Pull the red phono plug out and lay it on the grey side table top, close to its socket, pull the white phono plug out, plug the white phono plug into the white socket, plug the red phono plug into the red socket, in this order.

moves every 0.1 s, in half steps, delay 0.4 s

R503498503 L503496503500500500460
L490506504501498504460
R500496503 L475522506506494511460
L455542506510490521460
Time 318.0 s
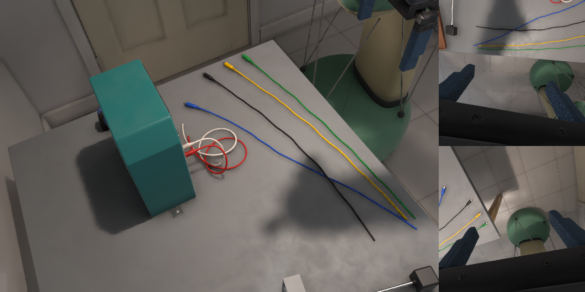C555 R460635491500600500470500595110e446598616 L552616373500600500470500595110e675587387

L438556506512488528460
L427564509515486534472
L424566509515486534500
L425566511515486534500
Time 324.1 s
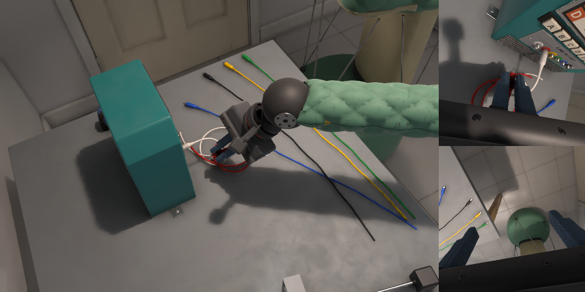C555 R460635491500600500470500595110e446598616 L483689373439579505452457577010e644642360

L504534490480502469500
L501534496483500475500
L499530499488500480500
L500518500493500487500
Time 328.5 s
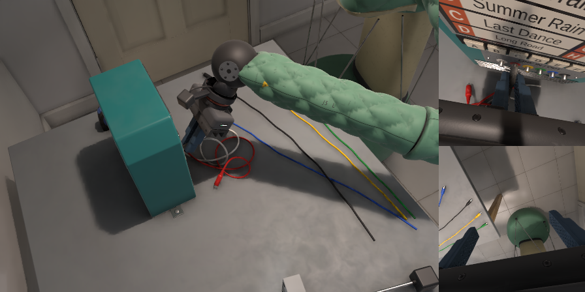C555 R460635491500600500470500595110e446598616 L467687379448582475456500590010e615666357

L510498481
L503496480
L501496487
hold
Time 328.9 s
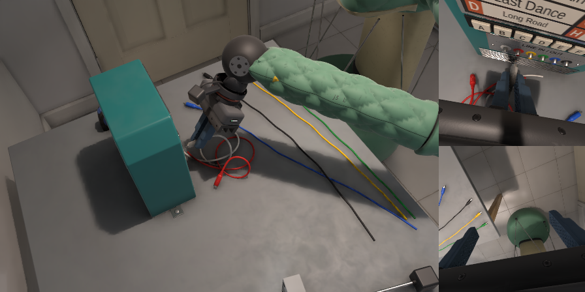C555 R461635491500600500470500595110e446598616 L473687381448582475456500590010e619663357

hold
hold
hold
L496496499501500499500
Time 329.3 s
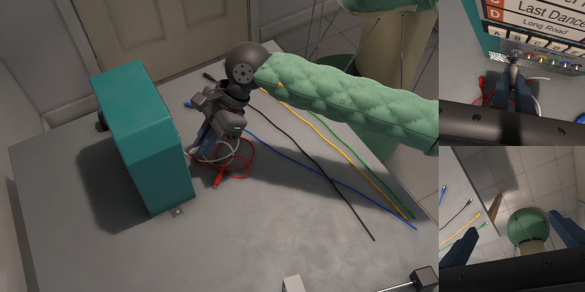C555 R460635491500600500470500595110e446598616 L474687377448582475456500590010e622661357

L489494497501500496500
L487494496
L487496496
L491496497
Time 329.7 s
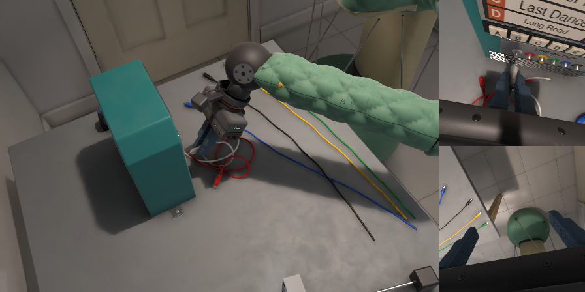C555 R460635491500600500470500595110e446598616 L474687377448582475456500590010e622661357

hold
hold
hold
L494496500
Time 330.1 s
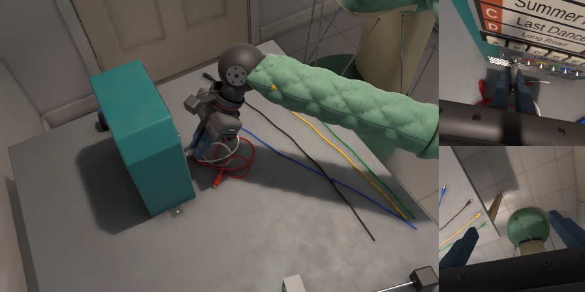C555 R460635491500600500470500595110e446598616 L471687376450583475456500590010e619663357

L489496497
L484496496
L482496493
L482496493
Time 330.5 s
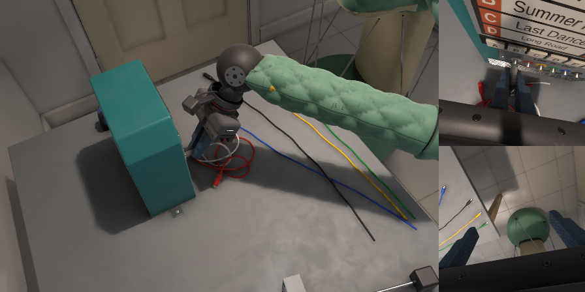C555 R460635491500600500470500595110e446598616 L471687376450583475456500590010e618663357

L484498493
L487498496
hold
hold
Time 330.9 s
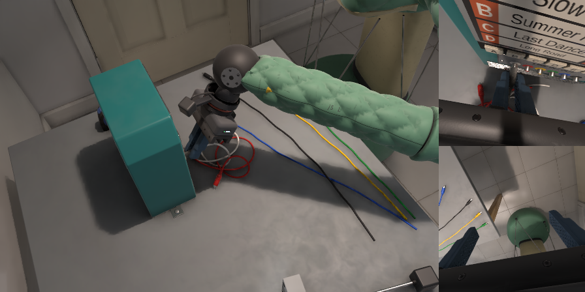C555 R461635491500600500470500595110e446598616 L470687375451584476456500590010e616665357

hold
L497498500
L504498504
L506498506
hold
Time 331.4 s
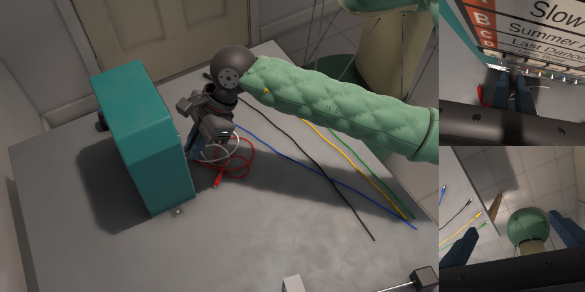C555 R461635491500600500470500595110e446598615 L469687375452584476456500590010e615666357

hold
L503494503500500500500
hold
hold
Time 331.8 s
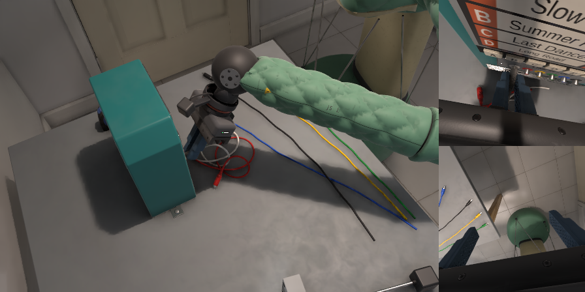C555 R460635491500600500470500595110e446598616 L469687374450583475456500590010e616665357

hold
L506494503500500500517
hold
hold
